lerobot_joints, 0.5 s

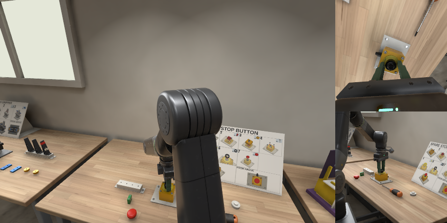R joints -46 30 92 0 58 -80, 421 281 75, 0 -1 -100, -81 -59 0, 37. Torso joints 416. Base. Camera -85 42 639, 85 40 -34, 43 -90 0
{"j1.pos": -46.1, "j2.pos": 30.4, "j3.pos": 91.7, "j4.pos": -0.3, "j5.pos": 58.1, "j6.pos": -80.0, "grip.pos": 33, "t1.pos": 415.7, "forward.pos": 0.0, "left.pos": 0.0, "turn_left.pos": 0.0}

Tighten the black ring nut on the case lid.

{"j1.pos": -46.0, "j2.pos": 30.1, "j3.pos": 92.1, "j4.pos": -0.2, "j5.pos": 57.5, "j6.pos": -102.3, "grip.pos": 0, "t1.pos": 415.7, "forward.pos": 0.1, "left.pos": 0.0, "turn_left.pos": 0.0}
